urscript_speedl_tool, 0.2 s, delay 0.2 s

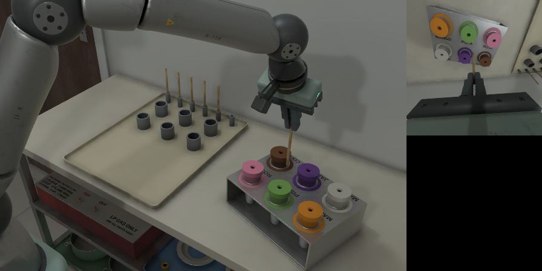R 173 486 735, 20 94 28, -82 0 58, 4. Base. Camera 735, -1 57 82, 100 2 0

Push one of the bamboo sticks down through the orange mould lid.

speedl(in_tool([0.122, -0.152, -0.037, 0.00, 0.00, 0.00]), a=5)
rq_move(254)
set_base([0.000, 0.000, 0.00])
